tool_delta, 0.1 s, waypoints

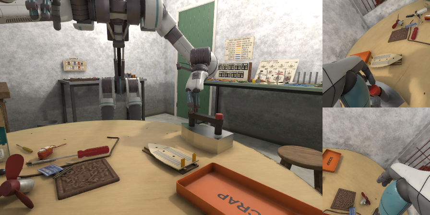R -310 -132 563, 0 100 0, 25 0 -97, 119, tips 21 -14 152, 30 130 154, 6 130 155. L 130 178 747, 3 100 0, 24 -1 97, 19, tips 24 -31 133, 25 -85 135, 9 -55 81. Base. Camera 291, 0 21 98, 100 0 0

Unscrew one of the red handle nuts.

R500501499500500500500 L500497498502502567501t500501501i500500500m500501511 B500500500
